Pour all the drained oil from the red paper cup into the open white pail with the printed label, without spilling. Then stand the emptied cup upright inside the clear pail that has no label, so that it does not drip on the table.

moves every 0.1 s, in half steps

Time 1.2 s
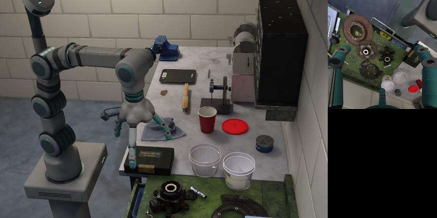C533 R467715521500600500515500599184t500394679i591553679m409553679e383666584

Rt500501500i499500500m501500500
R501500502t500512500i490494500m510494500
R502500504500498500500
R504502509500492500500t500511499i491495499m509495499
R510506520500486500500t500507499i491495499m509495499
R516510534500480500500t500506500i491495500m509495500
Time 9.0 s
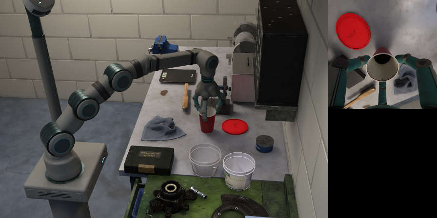C533 R537784670500600500403500474079t500452679i543525678m457525678e438708629

R500490500
R500478500
R499460498
R498446494499502498500
R498432486501502497500
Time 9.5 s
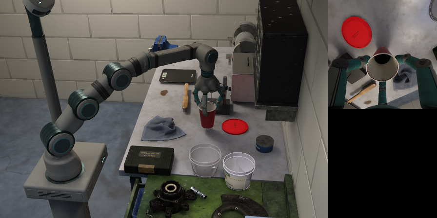C533 R537777670501600500403501475079t500452678i543525678m457525678e438707629

R496428474503504497500
R495426457503506492500
R495428441506508489500
R498436425507510486500
R500446411508512484500
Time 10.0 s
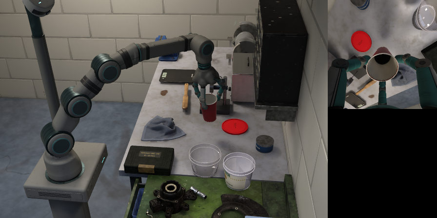C533 R537758657509599505402510481078t500452678i543525678m457525678e429692619

R504462405509514479500
R511478400510516477500
R516490401510516477500
R517496400508516477500
R523498402507518475500
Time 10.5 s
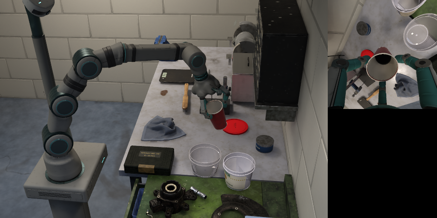C533 R541752627533594512406533499078t500453678i543525678m457525678e414678603

R527500402506518474500
R530498404506516474500
R532500405505516474500
R536498408504518472500i491496498m508495498
R539502411502518473500
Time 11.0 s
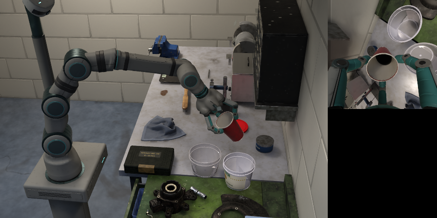C533 R550752604554584510416552515078t500453678i543525678m457525678e407674595

R543500411502516473500
R547502414502514473500
R551506419501514476500
R552512427500512478500
R549514439501510480500
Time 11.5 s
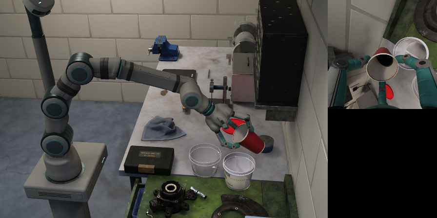C533 R564753581572570504432569526078t500453678i542525678m457525678e411677591

R543514452499508483500
R536514468499506487500
R526514479499504492500
R515510489500502494500
R507506495
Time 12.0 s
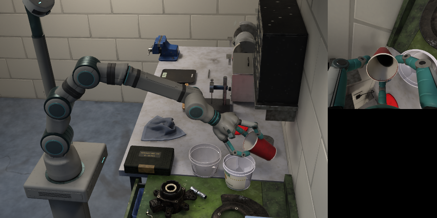C533 R573757573578562500441575529078t500453678i542525678m457525678e417680589

hold
hold
hold
hold
hold
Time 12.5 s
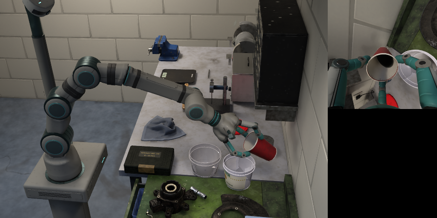C533 R573757572579562500441575529078t500453678i542525678m457525678e417680589

R498502501500500496500
R498506501501500493500i492494498m509496498
R496510500500500489500
R493512499500500485500
R492514501499500481500
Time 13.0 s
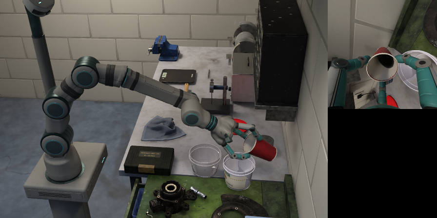C533 R572759572584554501448580529077t500453678i543525678m458525678e416680589

R494510500501500480500
R492512501501500480500e498496501
R494510500501500480500
R494510500500500485500
R496502500498500486500
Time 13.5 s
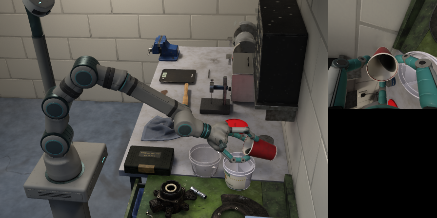C533 R571762573591541500461587529077t500453678i543524678m458525678e415680589

R494500500499500487500
R494500500501500487500
R496496500501500487500
R495500498499500487500i491496498m508495498
R496500500499500487500
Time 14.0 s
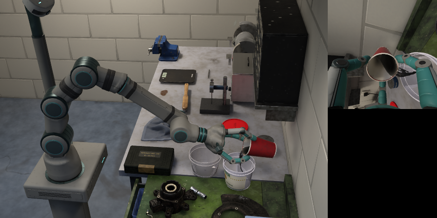C533 R569761572596529500472592529077t500453678i543525678m458525678e415680589

R496500500500500489500
R496498500500500489500
R494500500502500488500
R494502500501500487500
R496500500499500487500
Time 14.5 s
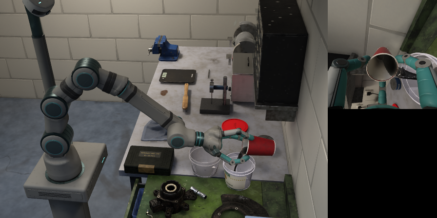C533 R568761572598518500482594529077t500453678i543525678m458525678e416682589

R496500500499500487500
R496500500499500487500
R496502500499500487500
R496500502501500487500
R496500500501500487500
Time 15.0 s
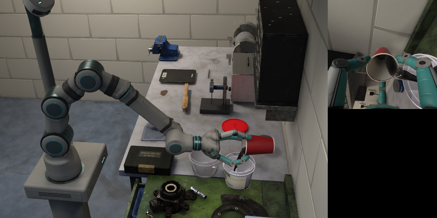C533 R567761573600508500492595529077t500453678i543525678m458525678e418684589

R494500500500500485500
R494498500499500483500
R494498500499500483500
R496498500500500485500
R496496500500500485500
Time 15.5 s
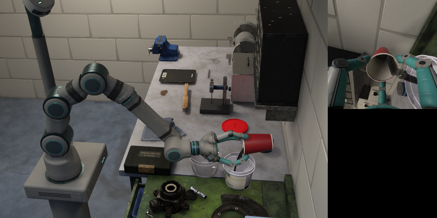C533 R565760573600493500507595529077t500453678i542525678m458525678e422688589

R494492500500500485500
R494494500501500487500
R496494500500500489500
R496494500500500489500
hold
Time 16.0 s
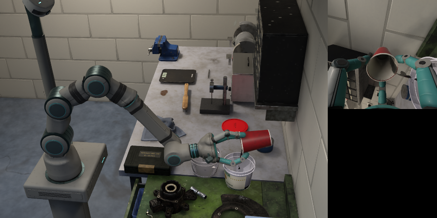C533 R564758573598482500517594529077t500453678i542525678m458525678e425690589

R500498500500500496500
hold
R500500500
hold
hold
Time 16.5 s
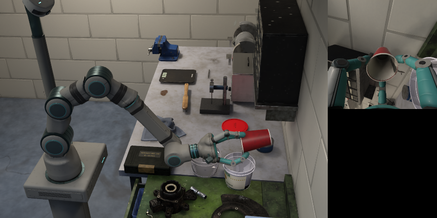C533 R564757573598481500518594530077t500453678i542525678m458525678e426691589

hold
hold
hold
hold
hold
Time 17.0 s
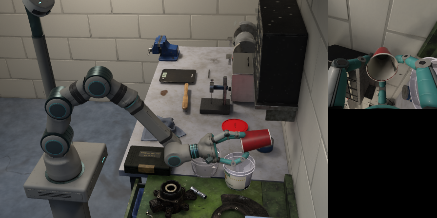C533 R564757573598481500518594530077t500453678i542525678m458525678e426691589

hold
hold
hold
hold
hold
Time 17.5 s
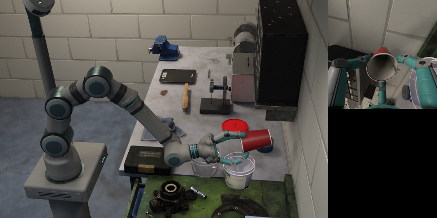C533 R564757573598481500518594530077t500453678i542525678m458525678e426691589

hold
hold
Rt500505499m509496497
hold
hold
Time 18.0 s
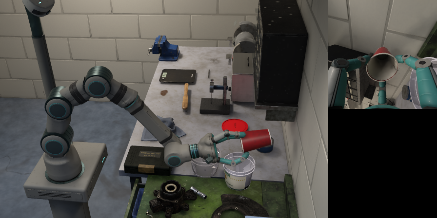C533 R564757573598481500518594530077t500453678i543525678m458525678e426691589

hold
hold
hold
R500500500499500503500
R502498499499500507500
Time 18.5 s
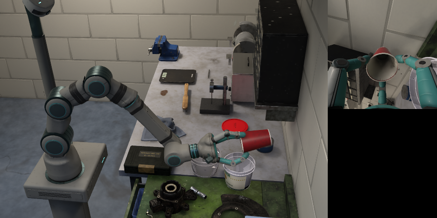C533 R564758573598481500518594529077t500453678i543525678m458524678e425691589

R506496500500500515500
R509496501501500523500
R511494500501500530500
R513494499499500535500
R515490500500500537500
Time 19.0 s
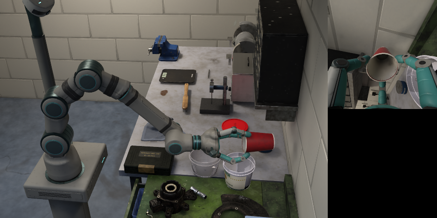C533 R567757572600507500493595529077t500453678i543525678m458524678e418684589

R513488501501500539500
R513486501501500539500
R513482499500500537500
R511482500501500539500
R509480501501500539500
